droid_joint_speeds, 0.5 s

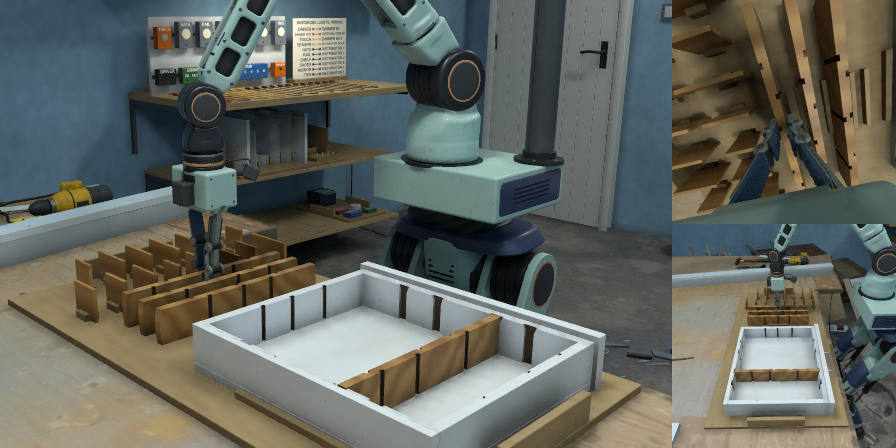R joints 15 38 -6 113 7 29 -24, 454 -149 837, 0 0 -100, 1 100 0, 13. Torso joints 368. Base. Camera 1201 867 1268, -69 -67 -26, -70 72 1

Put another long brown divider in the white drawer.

[-0.01, -0.10, -0.02, 0.01, -0.02, 0.10, 0.01, 1.00, 0.000, 0.000, 0.000, 0.000]
